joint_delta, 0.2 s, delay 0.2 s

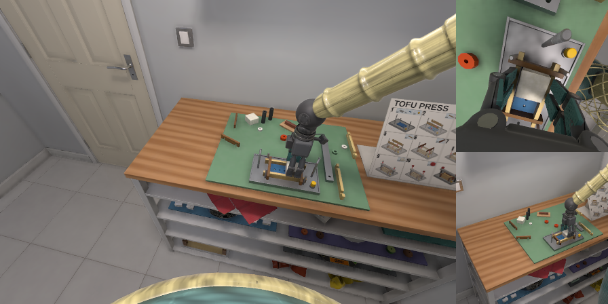R joints 136 26 21 117 -58 -40 -31, 658 -218 67, 0 0 -100, -98 18 0, 66. Torso joints 649. Base. Camera 132 3 641, 71 3 -70, 5 -100 0

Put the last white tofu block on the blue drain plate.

R508504514486519474479500 B500500500
